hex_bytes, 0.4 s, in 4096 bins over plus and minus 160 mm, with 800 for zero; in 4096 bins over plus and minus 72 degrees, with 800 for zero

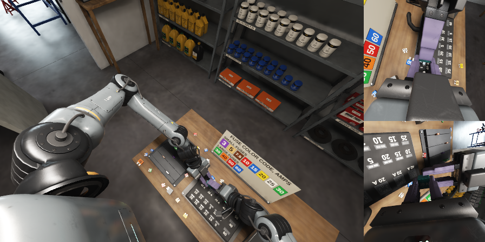R 144 765 76, -48 72 50, -50 -70 51, 27. L 124 777 95, 49 71 -50, -72 0 -70, 27. Base. Camera 893, 0 88 48, 100 0 0

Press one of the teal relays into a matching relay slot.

800800800800800800FFF80080080080080080080D800800800
